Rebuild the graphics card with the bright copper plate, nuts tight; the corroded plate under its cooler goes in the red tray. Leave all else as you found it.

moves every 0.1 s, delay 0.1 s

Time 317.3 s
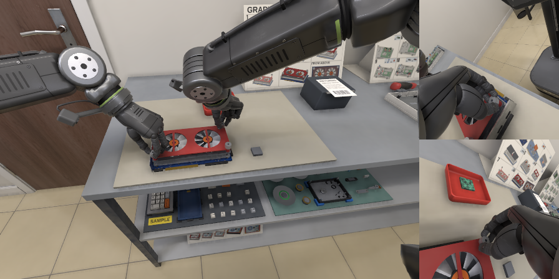C545 R508582343499600500564501577008t512529605i520550605m505549605r491535547l482536543e554503295 L466581317500600501405500530007t512470604i521450605m505450606r492465548l482466543e393536274

R501499499500503500500t501500499i501503500m500502500 L502499498500503501500t500502500i500498500m500498500
R501499499500485500500t501500499i500503500m500503500 L501499498500485501500t500502500i500498500m500497500
R501499499500462500500t501498500i500505500m500504500e530498496 L501499498500462501500t500503500i500496500m500496500e484489478
R501499498499443500500t501495500i500504501m500505501r500500503l500500502e553506498 L501498499500443500500t500505499i500495500m500495499r500500502l501500503
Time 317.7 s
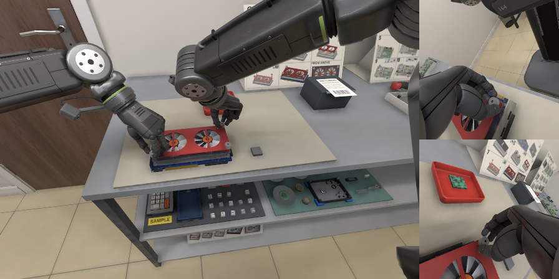C545 R508581343500600500569500573013t512526604i520552604m505552605r491535547l482536543e552503294 L466581317500600500407500536013t513473605i521448605m505448606r492466548l482467543e394536275

R500498497500432500500r500499503l500499503e573524505 L501497498500432500500t500504500r500500504l501501503
R500498498500429500500t500497500r500499506l501498505 L502497499500429499500l501501505
R502498499501430501500t500499500l500499503 L502497499501430498500
R502498499501431501500r500500504l501498503 L502497498501432498500i499500500m501500500r499499503
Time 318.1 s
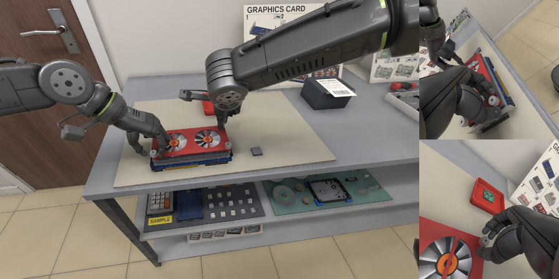C545 R507581343500600499508501600022t513522604i520557605m505556605r491534551l482534546e571507295 L465581317497600499405497468022t512478605i521443605m505443605r492467551l482468546e388528264

R502498499501432501500t500501500l500499502 L501497497502433498500l500499502
R501498500501432501500r500500502l501499502e541548505 L501497498502433499500r500500503l500500501
R501499501501430502500 L501498500502430499500r500500502l500500501
R501500502501428502500l500500501 L501499501502427500500
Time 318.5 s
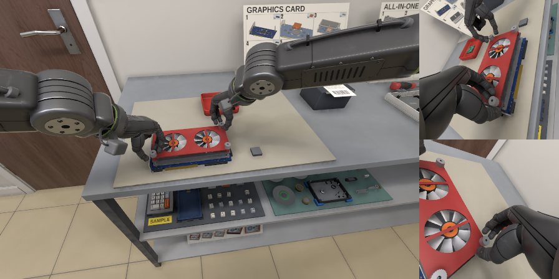C545 R507581342502600499437502577022t513522604i520557605m505556605r491534555l482533549e588519295 L465581316499600498453498412022t512478605i520443605m506443605r491466554l482467549e394512259

R502500502500426503500 L501499501502426501500
R501500500499425503500t500504500i500495500m500495500 L500499501502425501500t500494500i500505500m500505500e569473525
R499500499499424503500t500505500i500494500 L500499499502425502500e579473520
R498499498498433504500i499494500m500494500 L500500499502434502500t500494500i500506500m500505500e572480515
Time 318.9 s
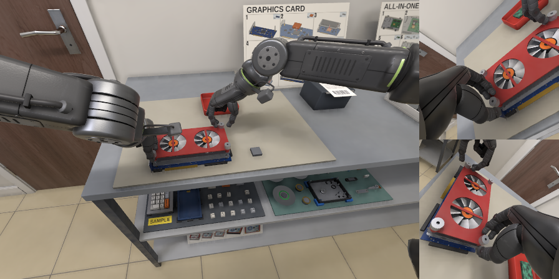C545 R508582343503600500400503508020t513523604i520556606m505556606r491534555l482533550e590535301 L466581317502600498532498405020t512477605i520444605m506444605r492466555l482468550e412501265

R498499498498455503500t500505500i499499500e470511517 L500499498501456502500t500494500i500506500m500506500
R499499498499477502500t500504500m500500499 L500499498501477502500t500499500i500506500m500505500
Rt500504500 Li500503500m500506500
Rt500501499i500497499m500498499 Lt502493498i500503499m499502499
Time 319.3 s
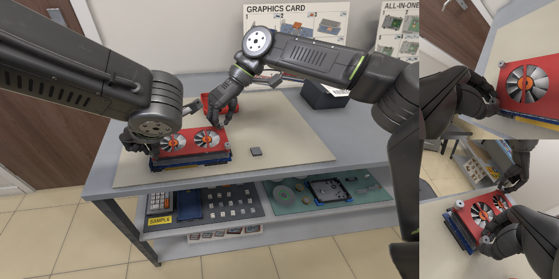C545 R507581343500600500412500452011t513528605i520553606m505551606r491534555l482533550e581541307 L466581316501600500578499437010t511473605i520450606m506450606r492466555l482468550e429496269

Rt500505498i500494499m500495499r500500499 Lt502486496i499505498m499504497r500500498l500499498
R499499498t500507497i500494498m500494498r500500497l501500498 Lt503482494i498507497m499506496l501500498
Rt500508497m500494498 Lt502484495r500500498
R500499498500501500500t501509498 L500499499500501500500i498509497r500500498l501500498
